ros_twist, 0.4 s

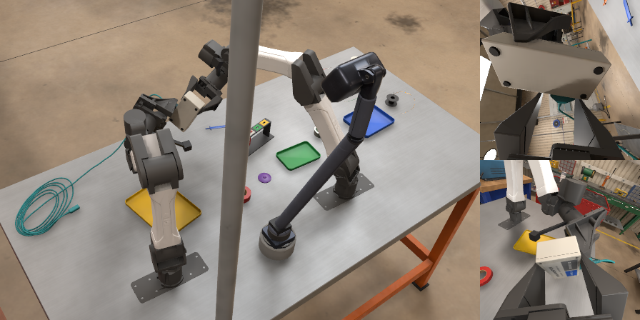R 403 44 234, -26 89 -37, 80 41 44, 60. L 452 88 204, 70 -71 6, 37 28 -89, 57. Camera -646 619 1227, 57 -41 -71, -54 -84 6

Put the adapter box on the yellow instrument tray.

right_twist: {linear: {x: 0.005, y: -0.013, z: -0.041}, angular: {x: -0.18, y: -0.17, z: 0.05}}
right_gripper: {position: 0.050}
left_twist: {linear: {x: -0.054, y: 0.081, z: 0.018}, angular: {x: 0.00, y: -0.03, z: -0.02}}
left_gripper: {position: 0.057}
